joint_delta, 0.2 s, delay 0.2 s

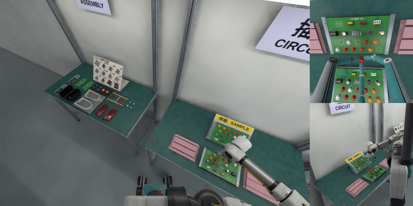R joints 83 106 -102 135 68 -74 2, 322 -529 875, 8 -12 -99, 86 52 0, 13, tips 0 -12 198, 12 7 199, -11 7 199. Torso joints 367. Base. Camera 71 -11 1883, 59 1 -81, 0 -100 -1

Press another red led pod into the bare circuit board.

R464555425518427596443508t500522491i469483485m528482485 B500500500
